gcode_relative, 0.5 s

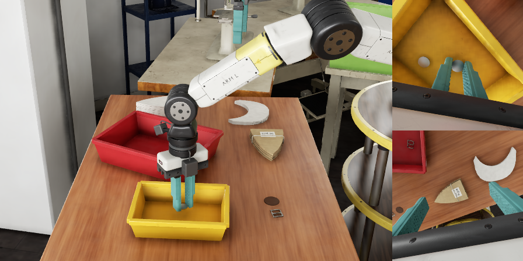R 630 -56 334, 0 0 -100, 0 -100 0, 110. L 698 407 41, 0 0 -100, -76 -65 0, 21. Camera 464 1446 777, 17 -88 -45, -98 -20 1

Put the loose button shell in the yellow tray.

T1 G91 G1 X0.0 Y-0.1 Z0.0
T2 G91 G1 X-0.3 Y1.9 Z-20.6 A0.0 B0.0 C0.0 S0.0
